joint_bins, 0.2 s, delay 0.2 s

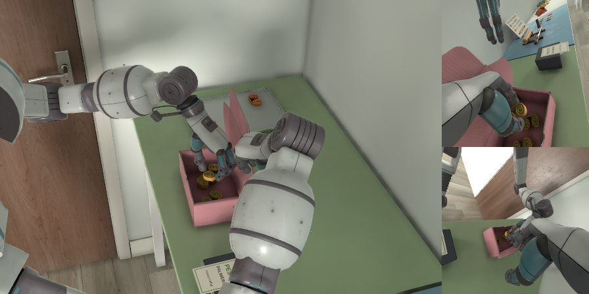R joints 72 18 -46 97 88 -88 -69, 647 102 264, 27 24 -93, -61 79 3, 59, tips 22 18 153, 30 97 155, 6 97 155. L joints 26 52 -10 122 66 -75 -11, 564 287 124, 1 0 -100, -72 70 -1, 34, tips 22 -29 153, 30 -84 155, 6 -82 155. Torso joints 534. Base. Camera 361 -823 1154, 15 75 -64, 98 -19 1

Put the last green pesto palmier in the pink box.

129 128 127 128 128 127 127 126 128 128 128 128 128 128 128 128 128 128 128 128 128 128 128 128 41 128 128 128 128 128 128 128 128 128 128 128 128 128
